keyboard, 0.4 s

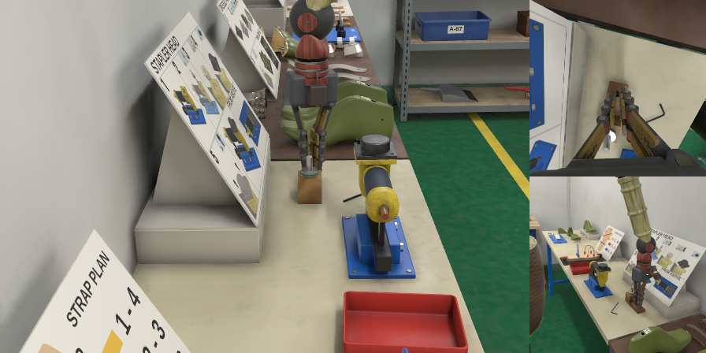R 74 507 1280, -1 100 0, 98 1 22, 7. Base. Camera 1355, -1 39 92, 100 3 0

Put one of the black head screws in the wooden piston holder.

> a1 f1 x7
